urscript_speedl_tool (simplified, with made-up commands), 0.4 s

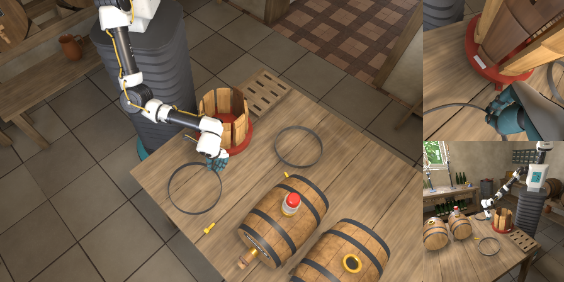R -55 1100 545, -19 92 -33, 48 39 79, 0, tips 17 39 124, 23 54 127, 4 52 126, -12 45 121, -27 49 109. Base. Camera 1909, -4 85 52, 100 5 0

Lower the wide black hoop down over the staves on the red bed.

speedl(in_tool([-0.038, -0.116, -0.140, 0.02, 0.00, 0.16]), a=5)
rq_move(255)
set_thumb([0.000, 0.000, 0.000])
set_index([0.000, 0.000, 0.000])
set_middle([0.000, 0.000, 0.000])
set_ring([0.000, 0.000, 0.000])
set_little([0.000, 0.000, 0.000])
set_base([0.000, 0.000, 0.000])
